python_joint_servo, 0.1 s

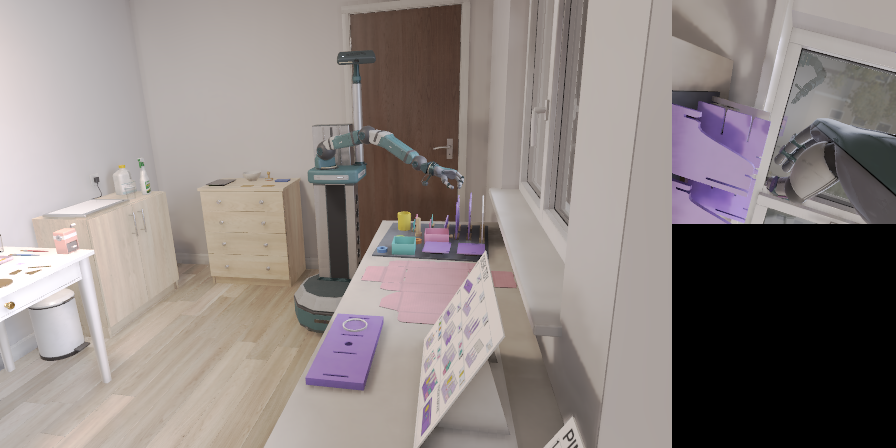R joints -62 67 50 -12 -66, 499 760 212, 82 36 -45, -32 93 16, 19, tips 15 30 124, 21 64 125, 4 64 126. Torso joints 649. Base. Camera 2694 835 669, -92 -28 -28, -28 96 -5
arm.servo_j([-1.074, 1.169, 0.877, -0.207, -1.144])
arm.gripper.move(0.019)
arm.move_thumb(0.015, 0.030, 0.124)
arm.move_index(0.021, 0.064, 0.125)
arm.move_middle(0.004, 0.064, 0.126)
torso.move(0.649)
base.move(0.000, 0.000, 0.000)

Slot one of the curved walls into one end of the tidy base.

arm.servo_j([-1.071, 1.299, 0.672, -0.166, -1.205])
arm.gripper.move(0.018)
arm.move_thumb(0.015, 0.030, 0.125)
arm.move_index(0.021, 0.063, 0.125)
